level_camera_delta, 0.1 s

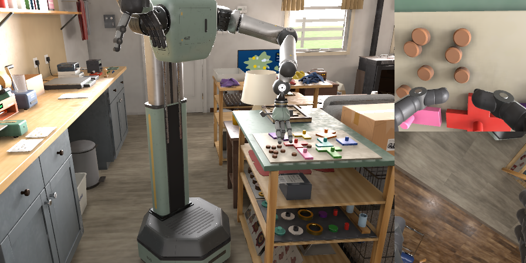R -173 72 999, 0 100 0, 73 0 69, 126, tips 0 -75 145, 23 74 147, 0 74 147, -23 74 147. L 368 533 1403, 0 99 -13, 3 13 99, 23, tips 0 21 129, 23 -98 133, 0 -19 130, -23 -102 129. Base. Camera 1365, -1 33 94, 100 2 0

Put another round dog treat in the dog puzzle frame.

R500500500500500500500 L497501494500500500501t500499500i500496496m500500500r500500500 B500500500
